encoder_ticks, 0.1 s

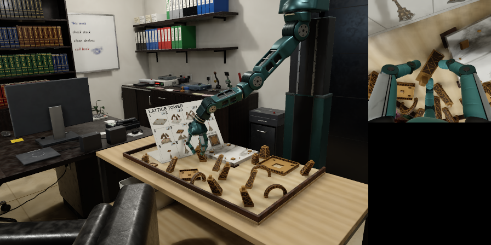R joints 22 41 34 -24 -46 -134, 576 -224 72, -2 9 -100, -57 82 8, 45, tips 0 -31 152, 26 15 152, -26 15 152. Torso joints 768. Base. Camera 1526 736 594, -64 -72 -26, -74 67 -4
2300,2520,2429,1780,1524,521,45,0,-31,152,26,15,152,-26,15,152,768,0,0,2048

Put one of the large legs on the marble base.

2300,2520,2430,1780,1524,521,35,0,-26,152,22,13,152,-22,13,152,768,0,0,2048
